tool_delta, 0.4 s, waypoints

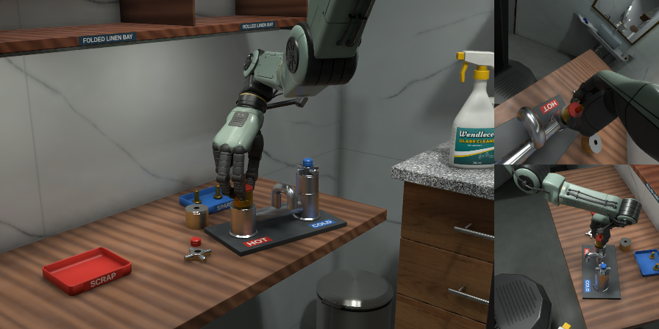R -13 403 1176, 0 100 0, -51 0 -86, 30, tips 19 31 148, 30 80 150, 7 80 149, -13 52 67. Camera 517, 0 29 96, 100 1 0

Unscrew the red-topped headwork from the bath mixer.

R500499501500500500503t500499500i500502500m500502500r500500500
